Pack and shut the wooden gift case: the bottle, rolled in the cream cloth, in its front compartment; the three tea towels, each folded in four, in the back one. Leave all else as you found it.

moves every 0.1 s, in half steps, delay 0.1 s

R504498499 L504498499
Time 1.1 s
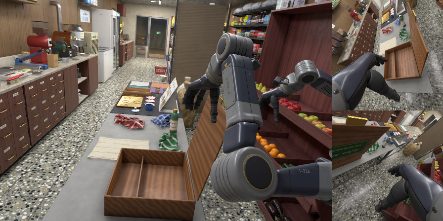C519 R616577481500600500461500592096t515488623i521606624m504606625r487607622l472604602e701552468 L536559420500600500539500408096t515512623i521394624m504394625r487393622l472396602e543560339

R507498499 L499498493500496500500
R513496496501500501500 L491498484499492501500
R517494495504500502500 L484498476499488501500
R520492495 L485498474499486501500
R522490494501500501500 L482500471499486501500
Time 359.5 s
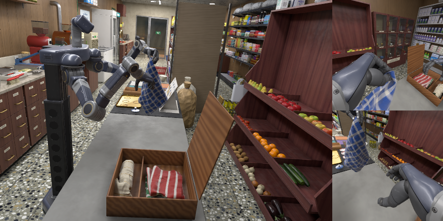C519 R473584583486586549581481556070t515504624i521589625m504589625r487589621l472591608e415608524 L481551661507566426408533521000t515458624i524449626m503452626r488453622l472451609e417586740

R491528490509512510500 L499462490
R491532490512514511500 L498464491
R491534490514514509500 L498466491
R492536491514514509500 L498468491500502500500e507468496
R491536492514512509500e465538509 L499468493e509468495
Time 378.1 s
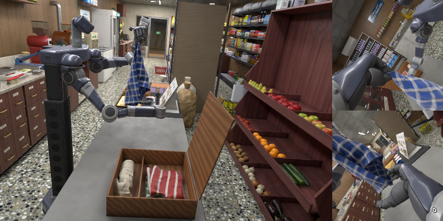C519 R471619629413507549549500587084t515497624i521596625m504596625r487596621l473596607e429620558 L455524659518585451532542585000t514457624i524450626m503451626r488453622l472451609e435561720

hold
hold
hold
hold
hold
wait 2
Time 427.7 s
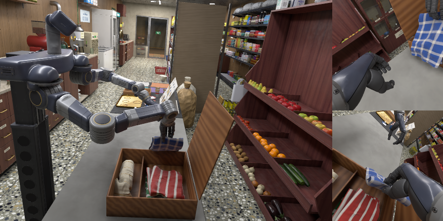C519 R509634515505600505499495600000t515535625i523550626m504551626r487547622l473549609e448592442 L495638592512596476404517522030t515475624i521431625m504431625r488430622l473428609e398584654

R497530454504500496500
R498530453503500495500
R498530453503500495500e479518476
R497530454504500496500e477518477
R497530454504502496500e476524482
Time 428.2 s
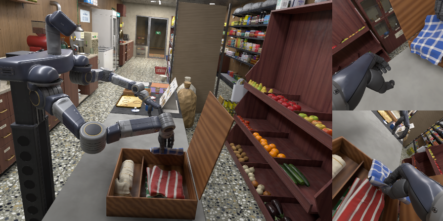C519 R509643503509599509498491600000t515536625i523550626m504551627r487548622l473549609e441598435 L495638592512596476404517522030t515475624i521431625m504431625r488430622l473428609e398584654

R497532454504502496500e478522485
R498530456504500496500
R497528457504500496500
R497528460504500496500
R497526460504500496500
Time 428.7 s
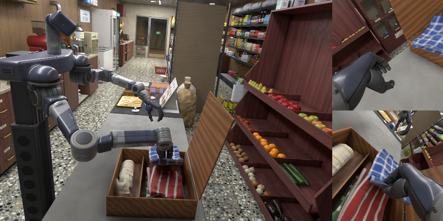C519 R509652491513598513499487599000t515536625i523550626m504551627r487548622l473549609e435604431 L495638592512596476404517522030t515475624i521431625m504431625r488430622l473428609e398584654

R498524464504500496500
R498522467504502496500
R496520471504502496500
R497518473504500496500
R497516476503500497500
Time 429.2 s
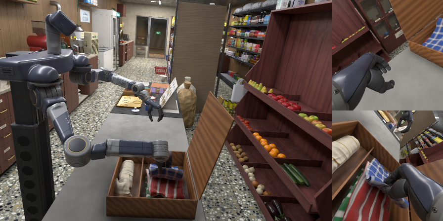C519 R509658483516597518499482598000t515536625i523550626m504551627r487548622l473549609e430609430 L495638592512596476404517522030t515475624i521431625m504431625r488430622l473428609e399584654

R497512481503500497500
R498506489
hold
hold
hold
hold
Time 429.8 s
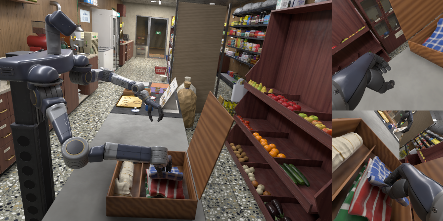C519 R509660480517597519499481598000t515536625i523550626m504551627r487548622l473549609e429610430 L495638592512596476404517522030t515475624i521431625m504431625r488430622l473428609e399584654

hold
R497498503e504492499
hold
hold
hold
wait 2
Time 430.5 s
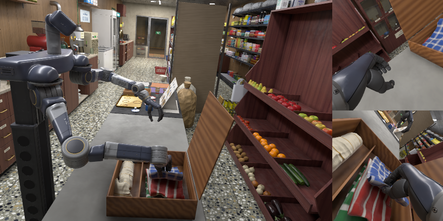C519 R509660481517597519499481598000t515536625i523550626m504551627r487548622l473549609e429609429 L495638592512596476404517522030t515475624i521431625m504431625r488430622l473428609e399584654

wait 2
R499502496
R499506493
R498512491
R498514489503500500500
R498516486
R496516487
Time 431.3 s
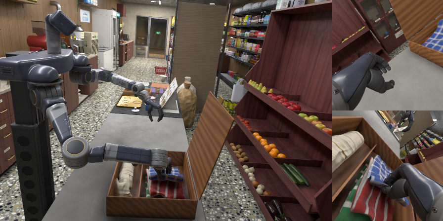C519 R509663478517596520499480598000t515536625i523550626m504551627r487548622l473549609e429610430 L495638592512596476404517522030t515475624i521431625m504431625r488430622l473428609e399584654

R498516489
R498514489
R498512489
R498508491
R499504496
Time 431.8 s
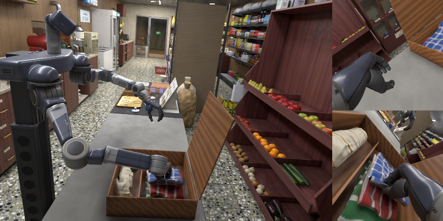C519 R509667475517596520499480598000t515536625i523550626m504551627r487548622l473549609e429612431 L495638592512596476404517522030t515475624i521431625m504431625r488430622l473428609e399584654

hold
R497498500
hold
Ri497483492
Rt502523491i498491496m500496497r500505501l498505501
Rt501504497i500508501m499509499r499515501l498515501
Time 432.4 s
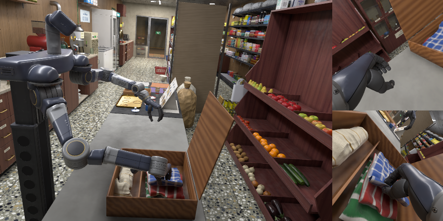C519 R509667475517596520499480598000t514536625i521551626m504551627r487548622l473549609e429612431 L495638592512596476404517522030t515475624i521431625m504431625r488430622l473428609e399584654

R499498499t501491499i500515500m500516499r500517500l499522501
Rt500487500i499517500m500516499r501512499l501515499
Rt500487501i499512499m500510500r501508499
Rt500495500i500505499m500503500r500505500l501502499
Rt500499500
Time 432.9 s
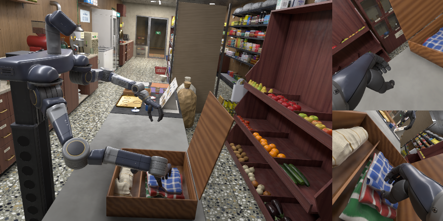C519 R509667475517596520499480598029t515525624i521569625m504569625r488568621l472570609e429611431 L495638592512596476404517522030t515475624i521431625m504431625r488430622l473428609e399584654

Ri500499500
hold
R497498497
R497498494
hold
R499498496
R499498496
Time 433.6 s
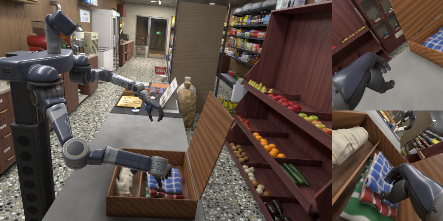C519 R509667474517596520499480598028t515525624i521568625m504569625r487569622l472571609e429611431 L495638592512596476404517522030t515475624i521431625m504431625r488430622l473428609e399584654

R497498497
R497498497
R497500497
R497500497
hold
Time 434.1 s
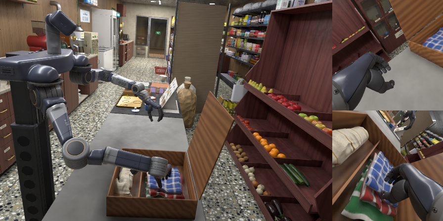C519 R509667473517596520499480598028t515525624i521568625m504569625r487569622l472571609e429611431 L495638592512596476404517522030t515475624i521431625m504431625r488430622l473428609e399584654

hold
R499484499
R497468497500500503500
R497456497497500505500
R496452498496500504500e508472485
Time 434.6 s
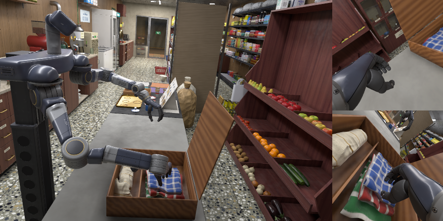C519 R509662473515597519499481598028t515525624i521568625m504569625r487569622l472571609e430609429 L495638592512596476404517522030t515475624i521431625m504431625r488430622l473428609e399584654

R494444500496506504500
R489440502497512505500
R483436505498516507500
R480434507500520508500
R480436510500522508500e482478473
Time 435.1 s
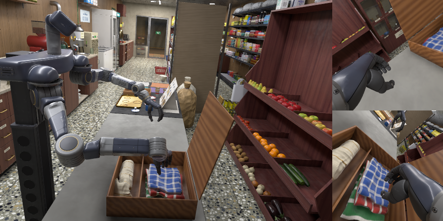C519 R506645473511598515512484598028t515525624i521568625m504569625r487569622l472571609e426604422 L495638592512596476404517522030t515475624i521431625m504431625r488430622l473428609e398584654

R480440510501522507500e483476475
R480450510501522507500
R481460509500524506500
R482468510501522504500
R484470509501522504500
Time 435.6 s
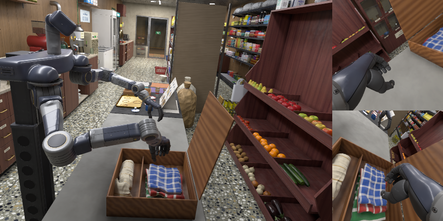C519 R501633476509599513533485593028t515525624i521568625m504569625r487569622l472571609e420599416 L495638592512596476404517522030t515475624i521431625m504431625r488430622l473428609e399584654

R485472508501520504500
R485474508501516504500
R487478506501514504500
R488482505500512503500e495484491
hold
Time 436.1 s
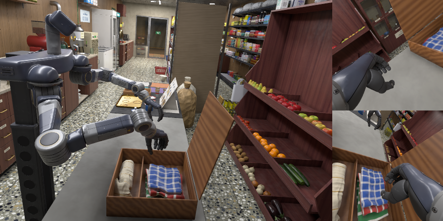C519 R498627478507599512548486587028t515525624i521568625m504569625r487569622l472571609e417596413 L495638592512596476404517522030t515475624i521431625m504431625r488430622l473428609e399584654

R497496500
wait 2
R497496500 L499496499
R497488500e501490501 L497488500e503490500
R497476500e501476501 L497476500e503478500
R497466500e501464501 L497464500e503466500
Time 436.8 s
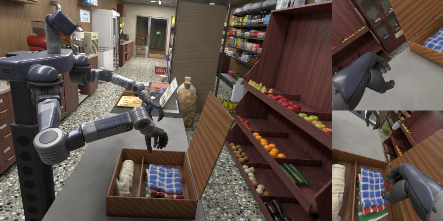C519 R498624478507599512548486587028t515525624i521568625m504569625r487569622l472571609e417593413 L495636592511596476404517522030t515475624i521431625m504431625r488430622l473428609e399581654

R497456500e503458500 L497456500e504458499
R497448500e504456502 L497446500e503454500
R497448500e504456502 L499448499e503456500
R499454499e504458502 L499456499e504458499
R499458499e503460500 L497460500e504460499
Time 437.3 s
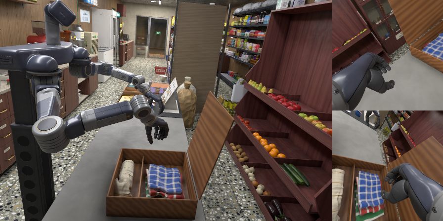C519 R498612478507599512548486587028t515525624i521568625m504569625r487569622l472571609e418581413 L495623592512596476404517522030t515475624i521431625m504431625r488430622l473428609e399569654

R499464501e501464501 L497464500e501466499
R497460500e501460501 L497458500e501462499
R497456500e501456501 L499456501e504458499
R497456500e501456501 L497456500e504456499
R497456500e503456500 L497456500e504456499
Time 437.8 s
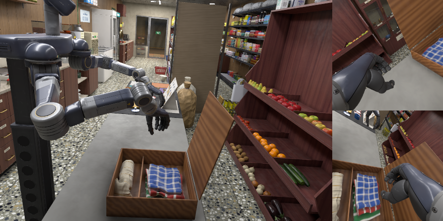C519 R498601478507599512548486587028t515525624i521568625m504569625r487569622l472571609e418570413 L495612592512596476404517522030t515475624i521431625m504431625r488430622l473428609e398558654

R497460500e503460500 L499458499e504460499
R499462499e503464503 L499460499e504464499
R499460499e503462503 L497460500e504462499
R497458500e501460501 L497460500e503460500
R497458500e503460500 L497460500e503460500
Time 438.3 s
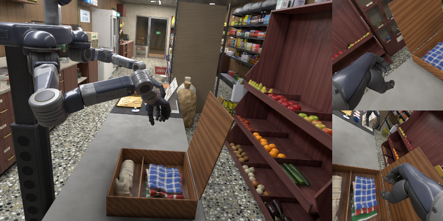C519 R498590478507599512548486587028t515525624i521568625m504569625r487569622l472571609e418559413 L495601592511596476404517522030t515475624i521431625m504431625r488430622l473428609e399547654

R497462500e503464500 L497462500e504466499
R497468500e503468503 L497466500e504470499
R497476500e500468503 L499474499e503470497
R497486500 L497486500e506478497
Le506494497
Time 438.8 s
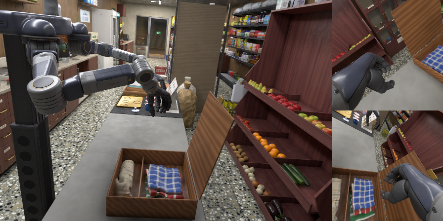C519 R498581478507599512548486587028t515525624i521568625m504569625r487569622l472571609e417550413 L495592592512596476404517522030t515475624i521431625m504431625r488430622l473428609e399538654

L497500500
hold
hold
R499496501
R505492503501506499500
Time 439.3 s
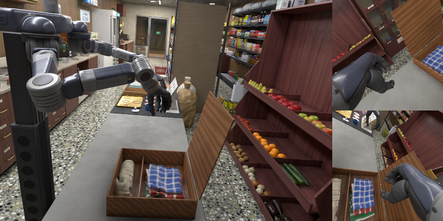C519 R498581478507599512548486587028t515525624i521568625m504569625r487569622l472571609e417551413 L495593592512596476404517522030t515475624i521431625m504431625r488430622l473428609e399539654

R514488504503512497500
R518484505504514496500
R522480507506516495500
R525476507506518495500
R529474509507522493500
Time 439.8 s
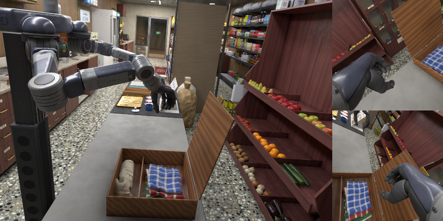C519 R504577480512598515559481578028t515525624i521568625m504569625r487569622l472571609e419550414 L495593592512596476404517522030t515475624i521431625m504431625r488430622l473428609e399539654

R533474510506524492500
R535472509506524492500e513484502
R538470509509526492500e517480504
R539470511509528492500
R540470512508528491500
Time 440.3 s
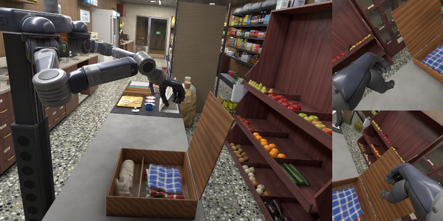C519 R514570482522596518573472563028t515525624i521568625m504569625r487569622l472571609e421547414 L495593592512596476404517522030t515475624i521431625m504431625r488430622l473428609e399539654

R543468512508528491500
R549468513508530491500
R554470513505532490500
R559472515505530490500e541478528
R561470515503530489500
